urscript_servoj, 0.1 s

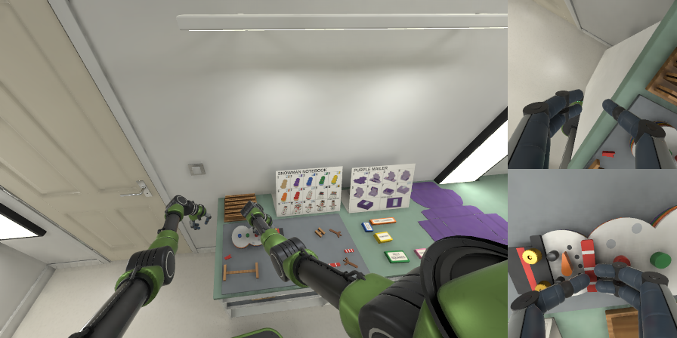R joints -13 30 39 -37 -88 -60, 587 -176 895, 0 -1 -100, 18 98 -1, 5, tips 0 -12 128, 12 11 130, -12 11 130. L joints 1 39 35 42 -67 90, 682 158 948, 0 0 -100, 27 -96 0, 28, tips 0 23 145, 12 -22 147, -12 -22 146. Torso joints 838. Base. Camera 118 -17 1849, 72 -16 -68, -21 -98 0
servoj([-0.2194, 0.5305, 0.6812, -0.6397, -1.5371, -1.0416]) # right
rq_move(244) # right
set_thumb([0.000, -0.012, 0.128]) # right
set_index([0.012, 0.011, 0.130]) # right
set_middle([-0.012, 0.011, 0.130]) # right
servoj([0.0090, 0.6720, 0.6023, 0.7385, -1.1730, 1.5753]) # left
rq_move(199) # left
set_thumb([0.000, 0.023, 0.145]) # left
set_index([0.012, -0.022, 0.147]) # left
set_middle([-0.012, -0.022, 0.146]) # left
set_torso([0.838])
set_base([0.000, 0.000, 0.0000])

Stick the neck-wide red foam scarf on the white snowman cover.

servoj([-0.2201, 0.5297, 0.6734, -0.6397, -1.5308, -1.0362]) # right
rq_move(255) # right
set_thumb([0.000, -0.006, 0.125]) # right
set_index([0.012, 0.007, 0.128]) # right
set_middle([-0.012, 0.007, 0.128]) # right
rq_move(198) # left
set_index([0.012, -0.021, 0.147]) # left
set_middle([-0.012, -0.022, 0.147]) # left
set_base([0.000, 0.000, -0.0002])
